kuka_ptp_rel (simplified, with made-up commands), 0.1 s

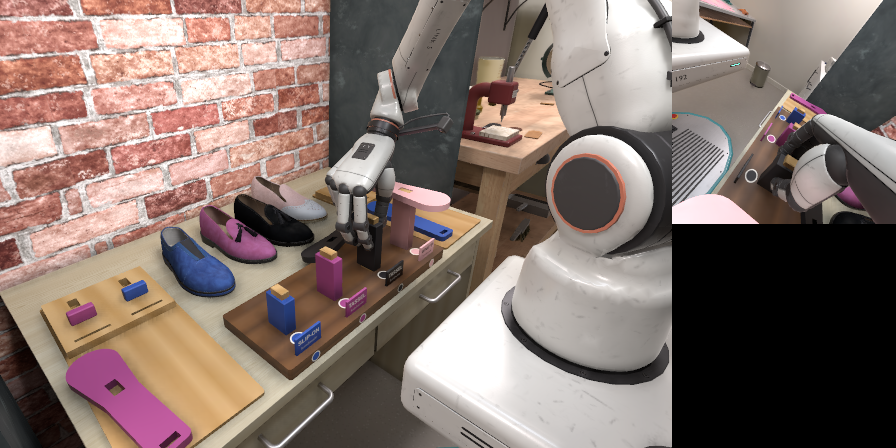R joints 28 27 114 10 80 -160, 443 -89 98, -10 1 -100, -1 100 1, 16, tips 22 47 176, 34 85 178, 8 85 177, -14 60 80, -31 59 72. Torso joints 508. Base. Camera 28 453 495, 60 -64 -48, -73 -68 0

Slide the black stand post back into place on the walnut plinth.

PTP_REL {A1 0.00, A2 0.15, A3 -0.03, A4 0.08, A5 -0.13, A6 -0.03}
GRIP(1.6)
